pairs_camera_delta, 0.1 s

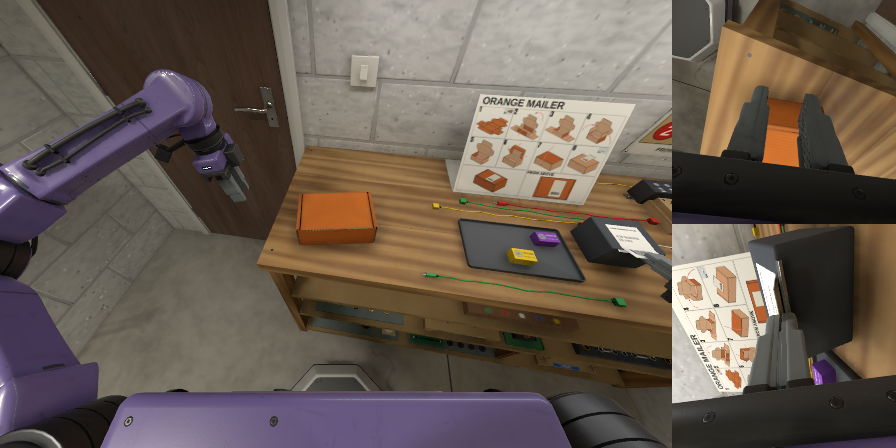R 752 84 530, 15 -52 84, -6 84 53, 0. L -231 -79 537, 14 60 78, -4 -79 61, 28. Base. Head 0 52. Camera 558, 0 -61 -79

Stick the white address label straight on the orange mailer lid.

R: position x=-2 y=-12 z=-31 rotation rx=-0.1 ry=+0.0 rz=+0.0 grip=-1 | L: position x=+0 y=+0 z=+0 | base forward=+0 left=+0 turn_left=+0.0 | head pan=+0.1 tilt=-0.1
